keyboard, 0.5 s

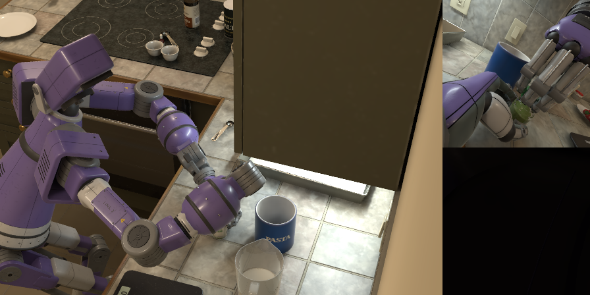R -31 1265 1173, 0 100 2, -62 -1 79, 32, tips 15 22 125, 21 68 126, 4 70 125, -12 61 121. L -27 1319 1179, -11 43 -89, -99 0 12, 36, tips 15 -20 124, 21 -71 126, 4 -72 125, -13 -69 121. Camera 1370, -1 66 75, 100 2 0

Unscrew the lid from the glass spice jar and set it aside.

R> d1 f1 s1 q20 x15 L> d1 w1 e1 x15
